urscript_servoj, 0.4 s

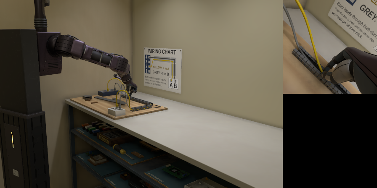R joints 67 32 -86 71 43 -50 68, 638 -145 893, 2 13 -99, 98 -18 0, 0, tips 18 32 105, 17 46 106, 6 36 63, -8 34 55, -18 33 50. Torso joints 736. Base. Camera -911 -1291 1287, 81 55 -20, 56 -83 0
servoj([1.1641, 0.5610, -1.4975, 1.2385, 0.7422, -0.8707, 1.1825])
rq_move(255)
set_thumb([0.018, 0.032, 0.105])
set_index([0.017, 0.046, 0.106])
set_middle([0.006, 0.036, 0.063])
set_ring([-0.008, 0.034, 0.055])
set_little([-0.018, 0.033, 0.050])
set_torso([0.736])
set_base([0.000, 0.000, 0.0000])

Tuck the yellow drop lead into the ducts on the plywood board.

servoj([1.1782, 0.4022, -1.4876, 1.1011, 0.7230, -0.9218, 1.1934])
set_index([0.017, 0.046, 0.105])
set_middle([0.006, 0.036, 0.062])
set_little([-0.017, 0.033, 0.049])
